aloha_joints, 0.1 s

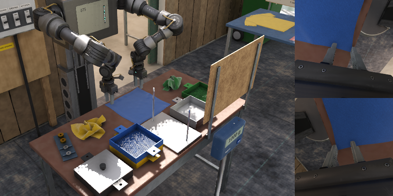R joints 81 -2 -128 117 -59 -24 115, 310 -66 34, 0 0 -100, 100 0 0, 35. L joints 78 19 -126 126 -62 -33 103, 306 175 33, 0 0 -100, -100 0 0, 38. Torso joints 827. Base. Camera 1514 -995 1049, -58 60 -55, 72 70 1
[1.354, 0.326, -2.207, 2.201, -1.085, -0.571, 1.803, 0.34, 1.415, -0.027, -2.229, 2.035, -1.035, -0.416, 2.000, 0.32, 0.827, 0.000, 0.000, 0.000]

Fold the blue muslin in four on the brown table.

[1.339, 0.328, -2.210, 2.186, -1.078, -0.579, 1.786, 0.34, 1.401, -0.024, -2.237, 2.021, -1.028, -0.425, 1.985, 0.32, 0.827, 0.000, 0.000, 0.000]
